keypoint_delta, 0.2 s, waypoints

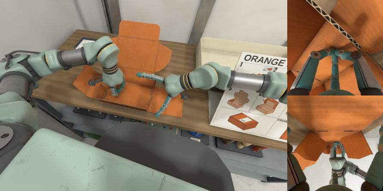R 38 465 343, -76 63 19, -51 -39 -77, 142, tips 0 -108 128, 94 54 130, -94 54 130. L -132 509 375, -1 100 1, -85 -1 52, 0, tips 0 6 143, 6 -3 143, -5 -3 143. Base. Head 19 55. Camera 1363, 0 82 57, 100 0 0

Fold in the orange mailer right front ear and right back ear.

R497502502499501499500500499t500500500i500500500m499500500 L501510499496500501507499494t500487493i483510488m517510488 B500500500
